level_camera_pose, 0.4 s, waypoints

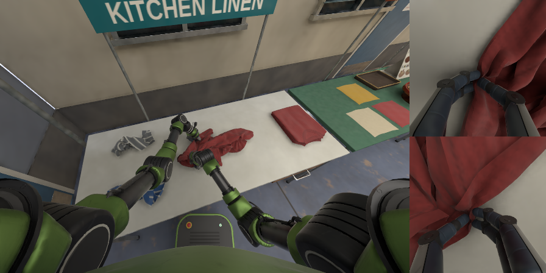R -52 846 356, -1 100 1, 72 1 -69, 4, tips 0 -24 144, 12 -1 144, -12 -5 144. L -74 847 559, 6 99 16, 94 0 -34, 0, tips 0 6 142, 12 -4 146, -12 -10 142. Base. Head 0 55. Camera 1643, 0 82 57, 100 0 0
R487711339499600501572501431004t500500500i500500500m500500500 L481712390506599516594500466000t500500500i500500500m500500500 B500500500 E500500

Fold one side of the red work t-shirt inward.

R487712339500600500572500431000t500528487i500480488m500481487 L481712390506598516594500466000t500474483i500526485m500511495 B500501500 E500499
